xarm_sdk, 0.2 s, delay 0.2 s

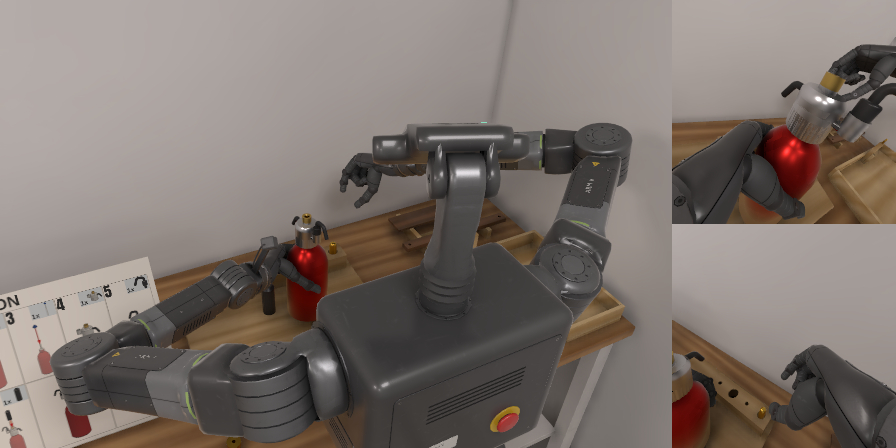R 538 -150 232, 13 43 -90, 95 19 23, 22, tips 15 21 124, 15 73 126, 6 43 74, -10 41 66, -21 39 59. L 462 -17 123, -15 -82 -55, -98 18 -1, 82, tips 11 6 124, 21 -91 125, 4 -92 127, -13 -93 122, -28 -86 109. Base. Camera -443 359 1002, 71 -34 -61, -43 -90 1
right.set_servo_cartesian([537.6, -149.8, 232.3, 165.8, -22.5, 106.9])
right.set_gripper_position(198)
right.move_thumb(14.8, 20.7, 124.4)
right.move_index(15.1, 73.2, 125.7)
right.move_middle(6.4, 43.0, 74.2)
right.move_ring(-9.6, 40.5, 66.2)
right.move_little(-20.9, 39.4, 59.3)
left.set_servo_cartesian([461.8, -17.4, 122.6, -178.9, -56.8, -101.4])
left.set_gripper_position(730)
left.move_thumb(11.3, 6.1, 123.8)
left.move_index(21.0, -91.1, 124.8)
left.move_middle(3.8, -91.5, 126.8)
left.move_ring(-12.9, -92.8, 121.7)
left.move_little(-28.4, -86.3, 109.4)
base.move(0.0, 0.0, 0.0)

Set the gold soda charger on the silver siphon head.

right.set_servo_cartesian([555.7, -160.1, 140.0, 176.8, -34.2, 76.3])
right.set_gripper_position(199)
right.move_thumb(15.3, 20.2, 124.3)
right.move_index(14.4, 73.8, 125.4)
right.move_middle(6.4, 43.1, 74.4)
right.move_little(-20.7, 39.4, 59.3)
left.set_servo_cartesian([461.8, -17.9, 122.2, -179.7, -56.4, -100.8])
left.set_gripper_position(594)
left.move_thumb(13.3, -35.9, 124.8)
left.move_index(21.0, -60.6, 122.7)
left.move_middle(3.8, -63.0, 119.0)
left.move_ring(-12.9, -85.8, 122.7)
left.move_little(-27.9, -82.9, 110.1)
base.move(0.0, 0.1, 0.0)
